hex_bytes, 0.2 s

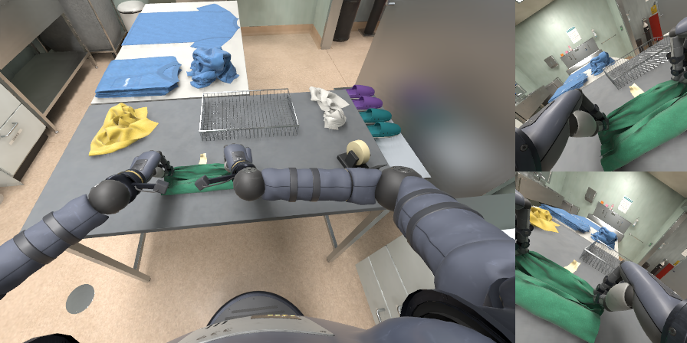R -90 542 414, -22 92 34, -15 -37 92, 0, tips 14 38 125, 21 49 125, 4 49 125, -13 47 122, -27 49 109. L -272 543 394, 16 91 37, 4 37 -93, 0, tips 15 -40 126, 21 -48 125, 4 -50 126, -12 -47 122, -28 -49 110. Base. Head -6 54. Camera 1438, 0 81 58, 100 0 0

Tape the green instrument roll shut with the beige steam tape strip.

8017E57E67A880E7F6FFF80080080080080080080080080080080080080080080080E8267E585B805810FFF800800800800800800800800800800800800800800800800800800800800
